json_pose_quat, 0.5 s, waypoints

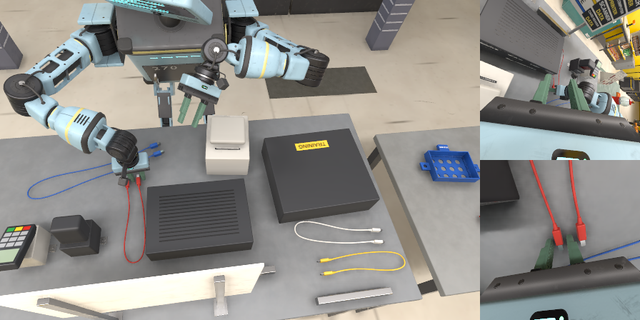R 506 -170 13, 0 0 -100, 9 -100 0, 26. L 491 34 292, 65 -43 -63, 1 -82 57, 34. Base. Camera 1067 75 1012, -51 11 -85, 13 99 5
{"right": {"position": [0.506, -0.170, 0.013], "rotation": [0.001, -0.999, -0.048, 0.002], "gripper": 0.026}, "left": {"position": [0.491, 0.034, 0.292], "rotation": [0.278, 0.897, 0.105, 0.328], "gripper": 0.034}, "base": [0.000, 0.000, 0.000]}

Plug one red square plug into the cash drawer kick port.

{"right": {"rotation": [0.005, -0.999, -0.047, 0.000], "gripper": 0.000}}
